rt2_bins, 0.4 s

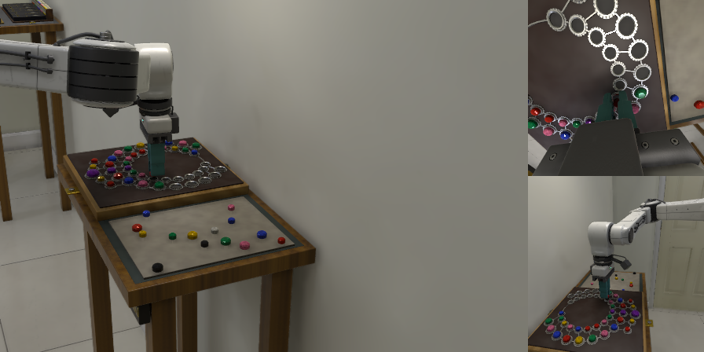R 785 -56 52, 0 0 -100, -36 -93 0, 12. Base. Camera 108 -1163 600, 61 69 -40, 76 -65 4

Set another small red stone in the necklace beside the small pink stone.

0 128 129 118 128 128 128 255 128 128 128
